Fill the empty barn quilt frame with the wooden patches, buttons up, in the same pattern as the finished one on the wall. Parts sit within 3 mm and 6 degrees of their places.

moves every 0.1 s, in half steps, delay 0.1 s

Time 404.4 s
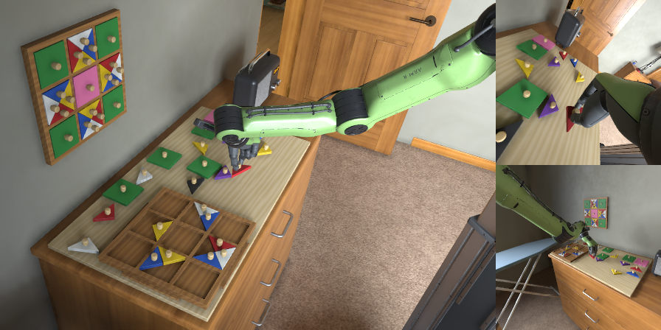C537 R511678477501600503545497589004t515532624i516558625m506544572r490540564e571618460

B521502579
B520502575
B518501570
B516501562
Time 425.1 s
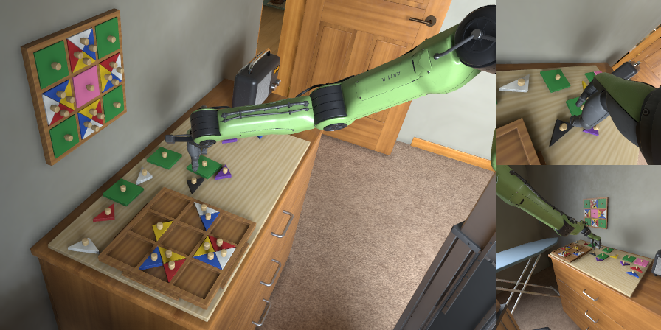C537 R485680485501600505485495599012t515528625i515566626m507543574r490540566e560614458

B507500470
R503498497 B504500487
R500498494
hold
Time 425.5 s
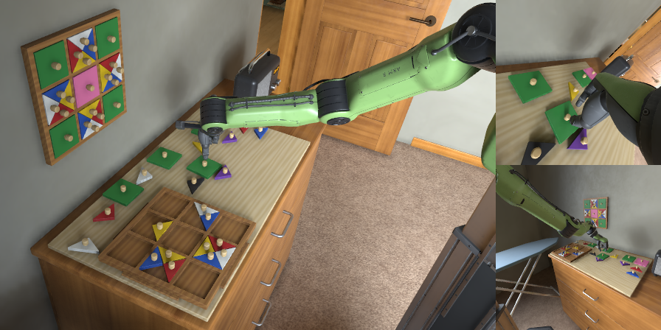C537 R490680496501600504492496600012t515528625i515566626m507543574r490540566e564614465

hold
hold
hold
R500510500
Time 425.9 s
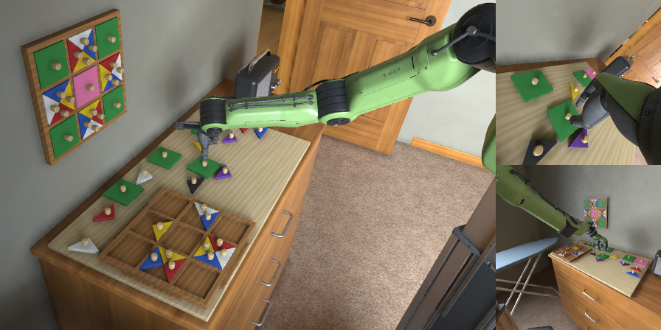C537 R490680495501600504492496600012t515528625i515566626m507543574r490540566e564614465

R501520501497498500500
R501534501496498501500
R501540501494498503500
R501534501496498501500
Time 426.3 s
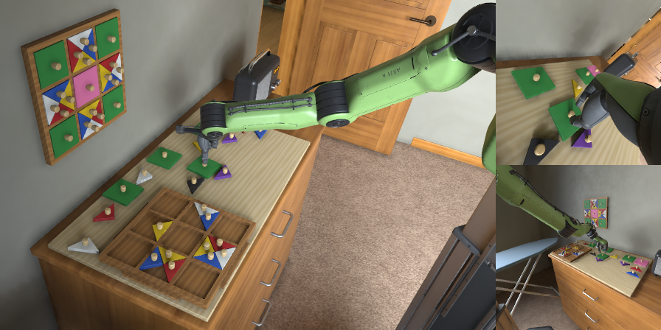C537 R490685495501600502491498600012t515528625i515566626m507543574r490540566e563615464

R500522500
R499510499499498501500
hold
R500500500
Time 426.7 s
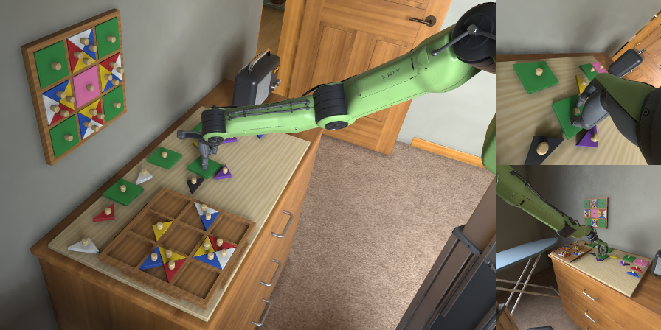C537 R490689495500600500490500599012t515528625i515566626m507543574r490540566e562615462

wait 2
R501502501t500507500i500494500
R501504504
Rt500507500i500493500
Rt500507499i501493499
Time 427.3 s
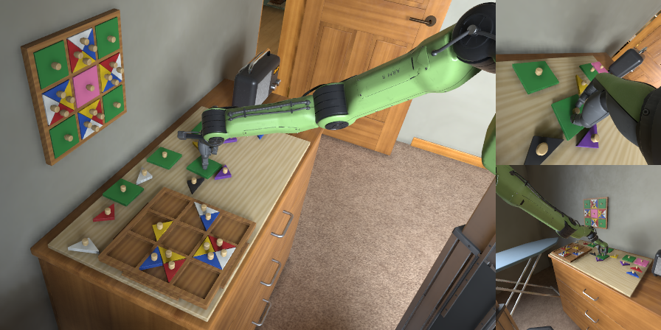C537 R490689496500600500490500599006t515532625i515563626m507543574r490540566e563615462

Rt500507499i501493499
Rt500503499i500496499m500500499r500500499
hold
R501498499m500500498r500500498
R501490499501500499500
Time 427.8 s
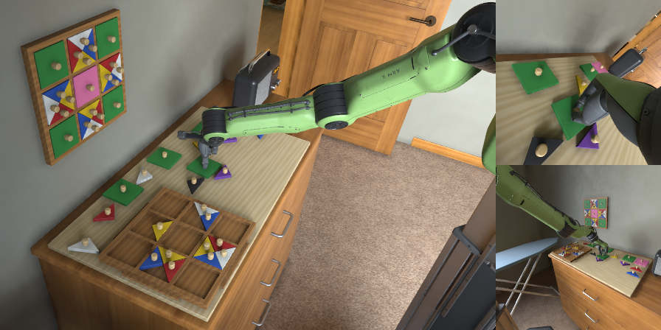C537 R490689496500600500490500599002t515534625i515560626m507543573r490540565e562615462

R501476499504502499500
R501454493507504499500
R507440482507506499500
R524448456506512500500
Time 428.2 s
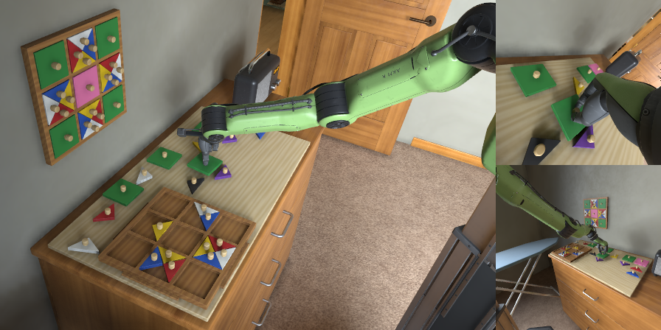C537 R490685495501600503491497600002t515534625i516559626m507543572r490540564e564615464

R543470432503520500500
R554490421499524501500
R553496425497524500500
R549500438497520500500
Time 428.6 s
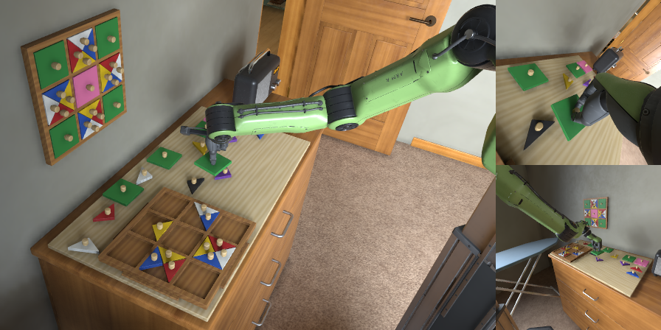C537 R498677484500600505503495600002t515534625i516559626m507543572r490540564e570618465

R540500452497516500500
R530502468499510499500
R517502480499506499500
R507502490500504500500
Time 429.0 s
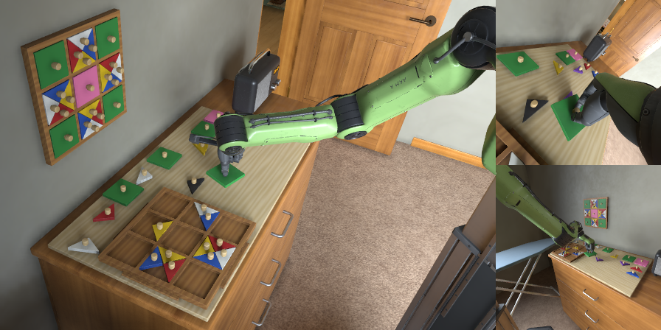C537 R506677474501600504514496599002t515534625i516559626m507543572r490540564e574622463

hold
R501500499
hold
hold
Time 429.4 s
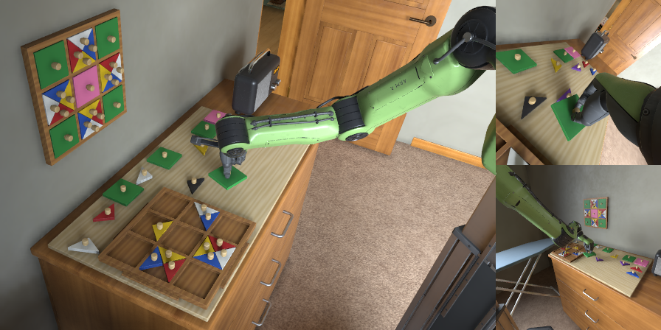C537 R507677473501600504516496599002t515534625i516559626m507543572r490540564e575622463

Rt501504499i500498499m500500499
B495500508
B487500524
R499498499 B477499543
B470498558
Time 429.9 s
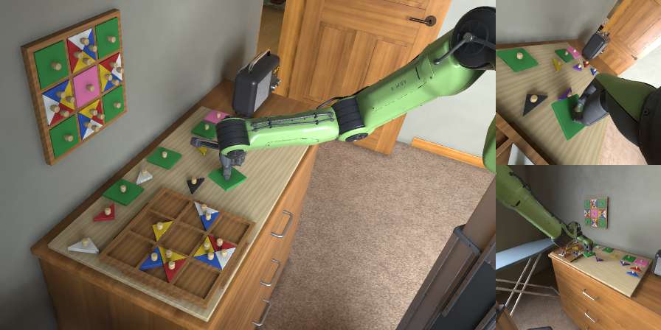C537 R507678469501600504512496599002t515534625i515560626m507544571r490540564e575622461

R503496497 B464498567
B462498571
R500500500500498500500 B462497571
B464498568
